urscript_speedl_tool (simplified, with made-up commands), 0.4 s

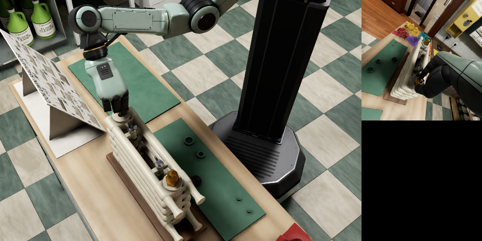R -177 854 705, 0 100 0, 44 1 -90, 11, tips 20 34 148, 21 74 150, 8 54 76, -13 52 67. Base. Camera 1126, 0 79 61, 100 0 0

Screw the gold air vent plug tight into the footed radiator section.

speedl(in_tool([-0.001, 0.007, 0.025, 0.00, 0.00, 0.00]), a=5)
rq_move(255)
set_thumb([0.000, 0.000, 0.000])
set_index([0.000, 0.000, 0.000])
set_middle([0.000, 0.000, 0.000])
set_ring([0.000, 0.000, 0.000])
set_base([0.000, 0.000, 0.000])
